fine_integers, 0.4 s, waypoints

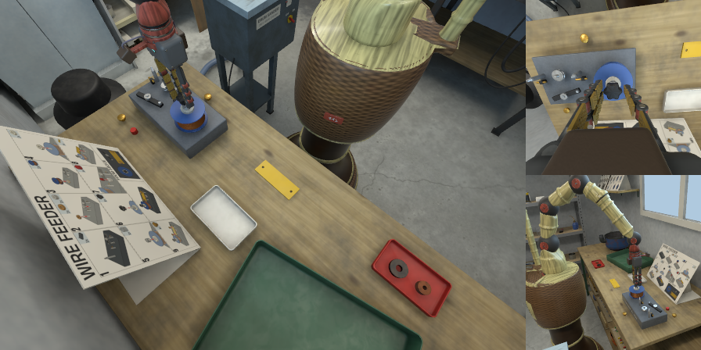R 399 -390 928, 0 -1 -100, 36 93 -1, 44. Camera 748 3 1438, -40 -17 -90, -43 90 2
39865,-38958,92808,5762,30857,-95,4368

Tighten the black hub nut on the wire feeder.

39812,-38933,92804,-9069,30041,-44,4370
